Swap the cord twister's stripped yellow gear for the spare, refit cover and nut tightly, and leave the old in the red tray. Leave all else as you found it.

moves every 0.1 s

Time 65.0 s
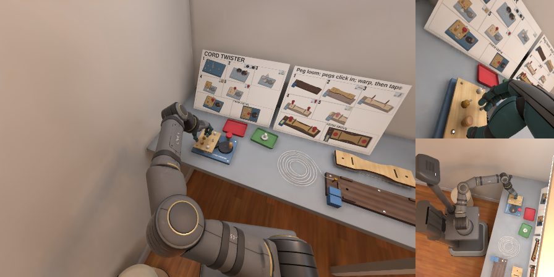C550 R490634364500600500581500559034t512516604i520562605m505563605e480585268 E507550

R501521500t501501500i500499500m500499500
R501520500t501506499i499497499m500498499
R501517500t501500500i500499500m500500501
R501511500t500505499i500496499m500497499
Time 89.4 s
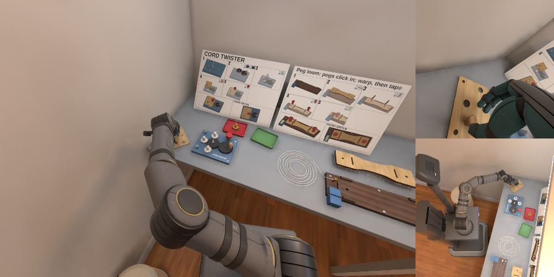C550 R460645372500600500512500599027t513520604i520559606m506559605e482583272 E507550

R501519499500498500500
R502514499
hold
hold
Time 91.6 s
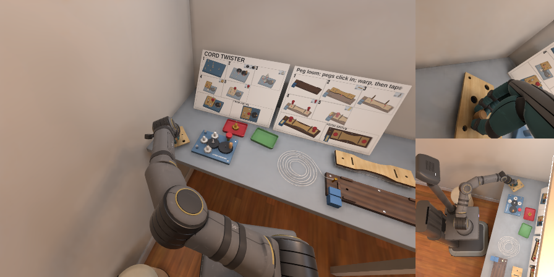C550 R460646372500600500512500599009t513527605i520548606m505550605e481584272 E507550

R505466499500513500500
R508462498500518500500
R515462496500522500500t501507498
R523466494500524500500m500497498
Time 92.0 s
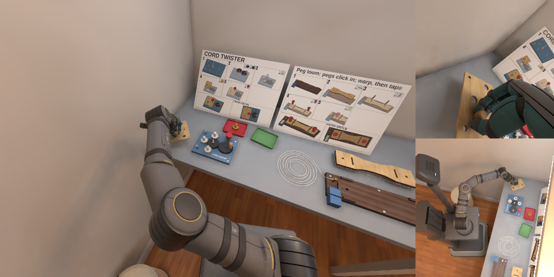C550 R462635371500600500531500595009t513527604i520548606m505549605e481584271 E507550

R532473493500525500500t501508498
R538482491500525500500t501509498i499494498m500496498
R541489490500525500500
R542495490500525500500
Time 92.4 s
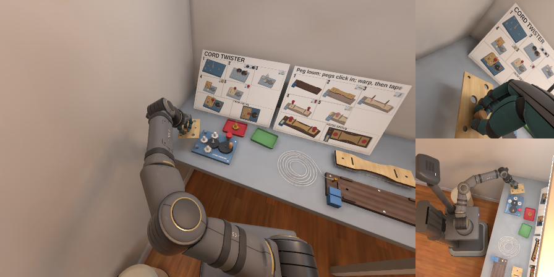C550 R474629368499600500557500582009t512527604i521547605m505549605e481583269 E507550

R541499490500524500500
R540502490500523499500
R535505491500521499500
R528507493499517499500
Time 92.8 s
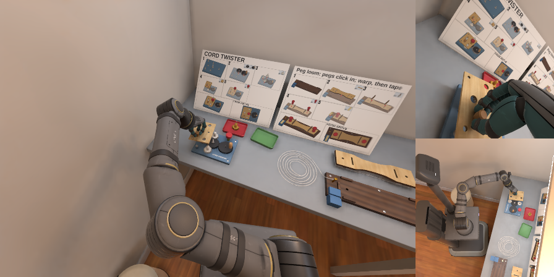C550 R486630365500600501576500565009t512527604i521547605m505549605e480584267 E507550

R519506496499512500500
hold
hold
hold
hold
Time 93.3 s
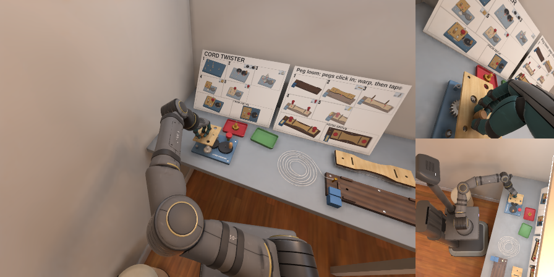C550 R490631364500600500581500559009t512527604i521547605m505549605e480585268 E507550

R500503500503501499500
R499506500505501498500
R499510500505501498500
R500511500
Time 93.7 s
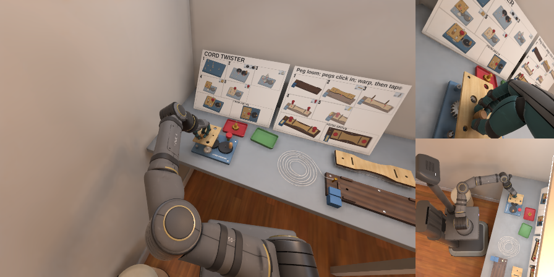C550 R489632364501600504581497558009t512527604i521547605m505549605e479587266 E507550

R501512500
R501511500
hold
R501504501
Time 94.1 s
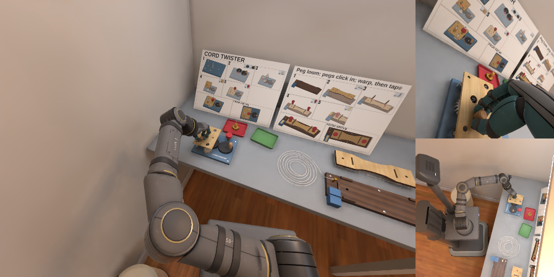C550 R489636364502600505581496558009t512527604i521547605m505549605e478588266 E507550

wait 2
R501499500
hold
R501500500
R501503500
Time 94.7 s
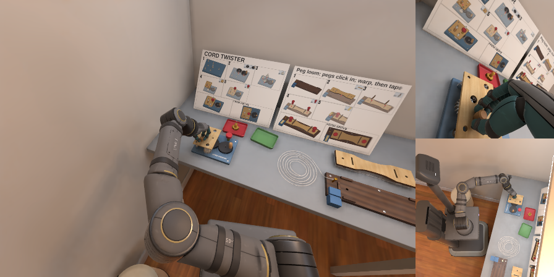C550 R489636364502600505581496558009t512527604i521547605m505549605e478589266 E507550

R501505500
R501507500
R501507500i498493498
R501507500
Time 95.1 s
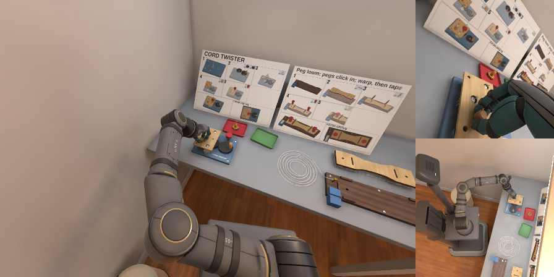C550 R489639364502600505581496558009t512527604i521547606m505549605e477589266 E507550

R501507500
R501507500
R501507501
R501506501
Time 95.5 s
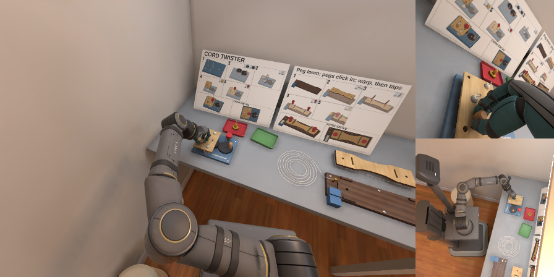C550 R489641364502600505581496558009t512527604i520547606m505549605e477590266 E507550

R501505500
R501503500
hold
hold
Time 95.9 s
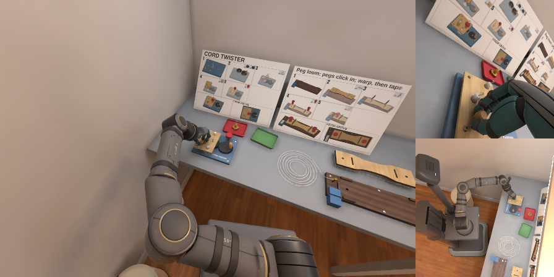C550 R489642364502600505581496558009t512527604i520547606m505549605e477591266 E507550

Rt503509497m500497499
hold
Rt502507498i498495498m500498499
Rt500502500i499498500m500499500
R501498500t499499500i500501500m500501500
R501491500t500499500
R501483500t500498500i500502500m500502500
